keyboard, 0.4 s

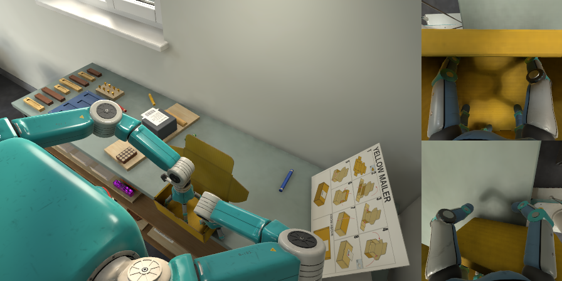R 61 874 444, 21 94 28, -96 25 -12, 79, tips 0 -49 123, 51 0 123, 0 43 122, -49 0 123. L -74 887 512, 0 100 0, -17 0 99, 126, tips 0 73 123, 73 0 123, 0 -73 123, -73 0 123. Base. Camera 1699, 2 72 70, 100 -3 0

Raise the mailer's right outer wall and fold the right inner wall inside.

R> a8 r28 s1 k6 j4 z24 index -3 0 1 middle 0 3 -1 L> x9
